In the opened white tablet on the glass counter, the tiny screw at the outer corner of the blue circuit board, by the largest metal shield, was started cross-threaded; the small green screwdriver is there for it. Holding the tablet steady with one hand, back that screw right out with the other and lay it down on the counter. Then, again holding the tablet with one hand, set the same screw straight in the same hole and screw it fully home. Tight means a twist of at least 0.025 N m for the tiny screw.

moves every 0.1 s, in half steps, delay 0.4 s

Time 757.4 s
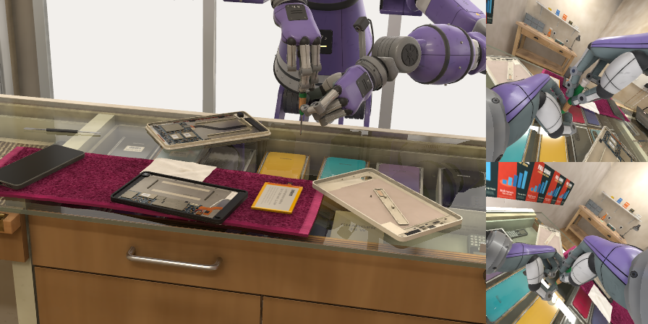C523 R529604577505599489515489402002t515537625i523551624m506558626r490542558e472570661 L526614577411545502503500600013t518472606i517433608m506457574r490460566e629603646

Rt498508498m500493497
Rt498506498i500501500r501500500 Li501505500
Rr500500501 Li500503500
Rt498508497 Lt500499500i499500500
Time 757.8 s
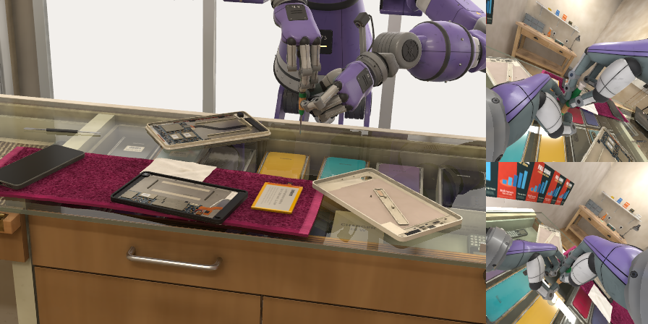C523 R529604577505599489515489402002t515537625i523551625m506557626r489542557e472570661 L526613577411545502503500600012t518472606i517434608m506457574r490460566e629603646

Rt498509497i500499500m499492497 Lt500498500
Rt498511497r500500499 Lt500497500
Rm499491496 Lt500497500
Rt498508497i500501500m500492496 Lt500497500
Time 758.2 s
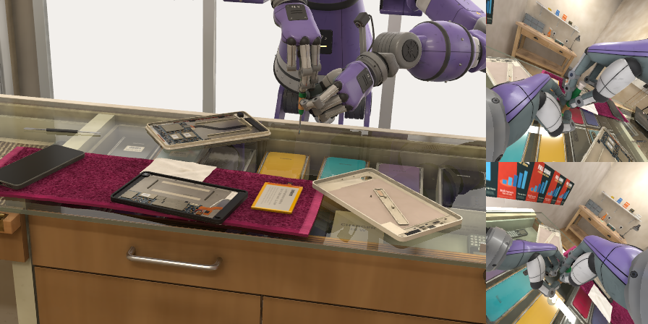C523 R529604577505599489515489402003t515537625i523551624m507557626r490542557e472570661 L526613577411545502503500600005t518467606i518439608m506457574r490460566e629603646

Rt498506498m500493497
Rr500500501
Rt498507498 Lt500499500
Lt500499500
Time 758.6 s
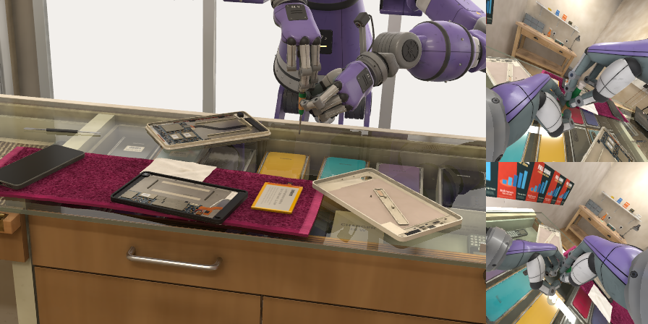C523 R529604577505599489515489402001t515538625i523550624m506558627r490542557e472570661 L526613577411545502503500600003t518465606i518438608m506456574r490460566e629603646

Rr500500501 Lt500499500
Lt500498500
hold
hold
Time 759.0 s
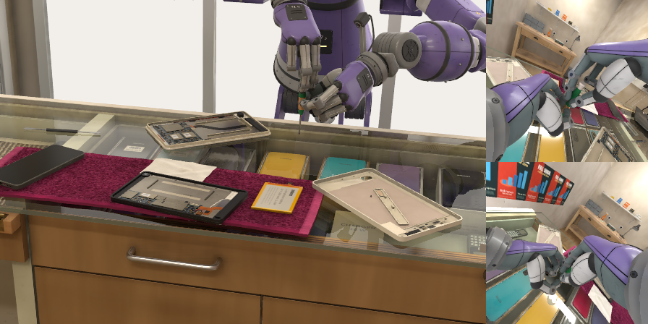C523 R529604577505599489515489402003t515537625i523551624m506558626r490542557e472570661 L526613577411545502503500600001t518463606i518438608m506456574r490460566e629603646

Lt500502499i501503499
Lt500500498i501505498m500500497r500499498
Lt500500498i501504498r500500497
Lm500500497
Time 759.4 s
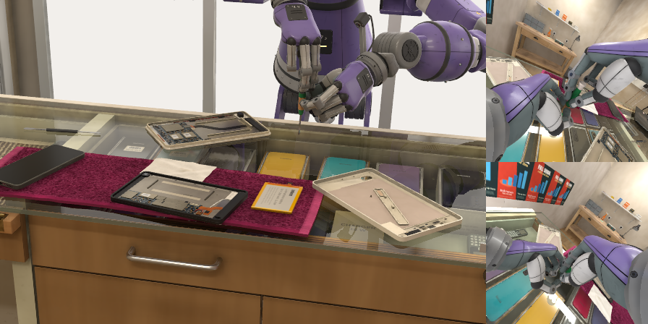C523 R529604577505599489515489402003t515537625i523551624m506558626r490542558e472570661 L526613577411545502503500600000t518462607i518437608m506456574r490460566e629603646

Lm500500497r500500497
Lm500500497r500500497
Lm500500497
Rt499505498m500495497 Lt500498499m500500497r500499497
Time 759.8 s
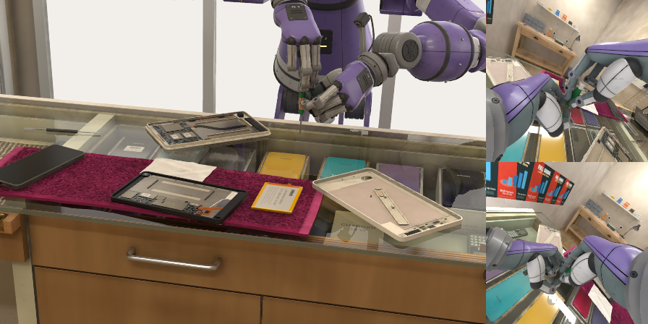C523 R529604577505599489515489402003t515537625i523551624m506558626r490542558e472570661 L526613577411545502503500600000t518463605i518440607m506456572r490460563e629603646

Rt500502499m500498499 Li500503499m500500497
Rt500499500m500501500
Rt500499500i500502500m500502500 Lm500499498r500499498
Rt500498500i500503500m500502500 Lt500497499m500499498
Rt500498500i500504500m500503500
Rt500495500i500506501m500505500r500500501 Lr500499499
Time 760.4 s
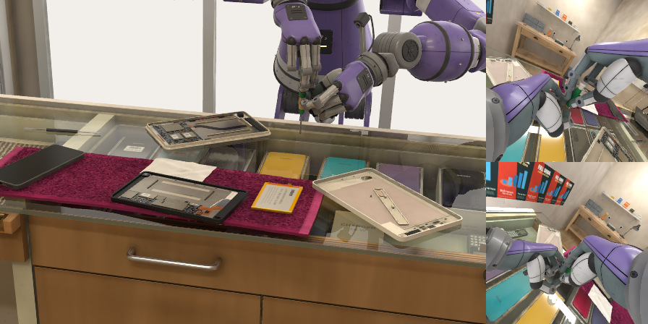C523 R529604577505599489515489402003t515536625i523551624m506558626r490542558e472570661 L526613577411545502503500600000t518463605i518440607m506456567r490459559e629603646

Rt500489499i501512501m500509499r500499504 Lt501497499i501504499m500500499
Rt500487499i501515501m500511499r500499505
Rt500491499i501513500r500499505
Rt500496500m500504500r500499504 Lt500496498i500504498r500500499
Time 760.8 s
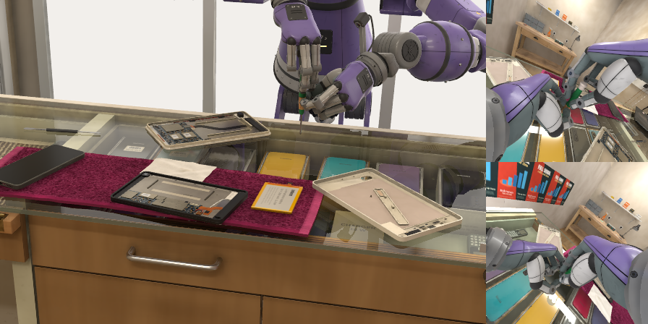C523 R529604577505599489515489402008t515534625i523554624m506560626r490542558e472570661 L526613577411545502503500600000t517463605i518440607m506455564r490458557e629603646

Ri500503500 Lt500495498
R500496500
R498478498r500500501 Li501504498
R490454498 Lt501495497
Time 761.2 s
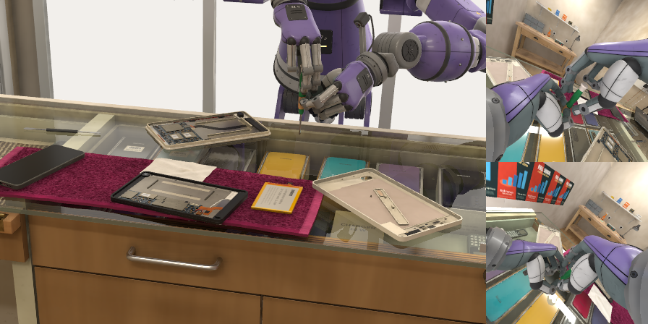C523 R529604577505599489515488402033t515522624i524569625m506571625r490541563e472570661 L526613577411545502503500600000t518463606i519441608m506455563r490457556e629603646

R470438506498500500500
R446432515492500500500e458468525 Lt501494497i501505498
R426448525486502498500e431482541 Le502490498
R414464533482500496500e413502553 L498498500498502498500
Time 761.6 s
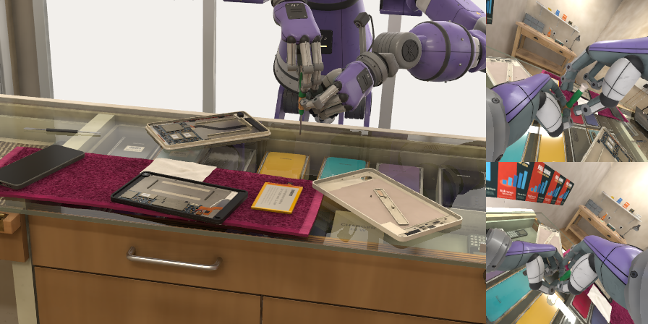C523 R529602576505599489515489402036t515521624i524572625m506572625r490540565e472569661 L526613577411545502503500600000t517463606i518441608m506455563r490457555e629603646

R411478541480500496500e405516565 L498496496494506496500
R409488547476500496500e405520577 L496498494488510492500i501506497
R409492551472500496500 L496498490480516490500
R413492553470500494500 L492498490474520488500t501493497
